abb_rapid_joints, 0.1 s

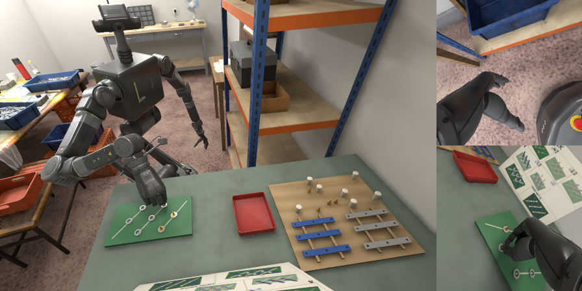R joints 21 63 -4 115 41 -90 51, 453 -445 889, -1 0 -100, 87 -50 -1, 0, tips 15 37 124, 16 55 126, 7 44 72, -10 40 64, -22 39 58. L joints -1 42 -61 48 56 -7 65, 102 400 347, -26 -48 -84, -57 -62 53, 96, tips 15 12 123, 21 -106 124, 4 -106 125, -13 -107 122, -28 -104 102. Torso joints 239. Base. Camera 828 -728 1472, -34 69 -65, 92 39 -6
T_ROB_R: MoveAbsJ [21.0,63.3,-4.4,115.4,41.2,-89.7,50.8], vmax, fine, tool0;
T_ROB_R: g_MoveTo 0.0;
T_ROB_R: Set_thumb [15.0,37.3,124.2];
T_ROB_R: Set_index [16.1,54.8,125.7];
T_ROB_R: Set_middle [6.6,43.9,72.0];
T_ROB_R: Set_ring [-10.1,40.4,64.4];
T_ROB_R: Set_little [-21.6,39.4,58.2];
T_ROB_L: MoveAbsJ [-1.5,41.9,-61.3,47.7,55.9,-6.7,65.1], vmax, fine, tool0;
T_ROB_L: g_MoveTo 96.0;
T_ROB_L: Set_thumb [15.1,12.0,123.1];
T_ROB_L: Set_index [21.1,-105.7,124.2];
T_ROB_L: Set_middle [4.0,-106.2,125.3];
T_ROB_L: Set_ring [-12.5,-106.9,121.5];
T_ROB_L: Set_little [-28.1,-104.4,102.2];
Set_torso [238.9];
Set_base [0.0,0.0,0.0];

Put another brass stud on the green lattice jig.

T_ROB_R: MoveAbsJ [19.9,63.1,-4.3,115.5,40.6,-88.9,51.0], vmax, fine, tool0;
T_ROB_R: Set_thumb [14.9,38.2,123.7];
T_ROB_R: Set_index [15.9,53.2,125.9];
T_ROB_R: Set_middle [6.5,43.8,72.7];
T_ROB_R: Set_ring [-10.1,40.5,64.1];
T_ROB_R: Set_little [-21.5,39.8,58.8];
Set_base [0.2,-0.2,0.0];
